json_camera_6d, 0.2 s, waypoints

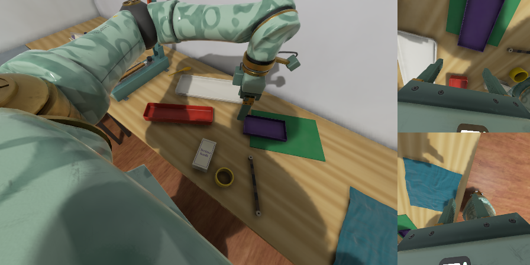R 430 326 90, -1 52 85, -18 84 -51, 40. L 134 -90 437, 0 52 86, -18 84 -51, 93. Base. Camera 421, 0 -52 -86
{"right": {"position": [0.430, 0.326, 0.090], "rotation": [0.983, 0.160, -0.089, -0.183, 0.839, -0.512], "gripper": 0.040}, "left": {"position": [0.134, -0.090, 0.437], "rotation": [0.983, 0.157, -0.091, -0.181, 0.841, -0.510], "gripper": 0.093}, "base": [0.000, 0.000, 0.000]}

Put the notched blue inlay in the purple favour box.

{"right": {"position": [0.430, 0.326, 0.090], "rotation": [0.983, 0.159, -0.090, -0.183, 0.839, -0.513], "gripper": 0.040}, "left": {"position": [0.087, -0.112, 0.432], "rotation": [0.988, 0.138, -0.071, -0.155, 0.839, -0.521], "gripper": 0.093}, "base": [0.000, 0.000, 0.000]}
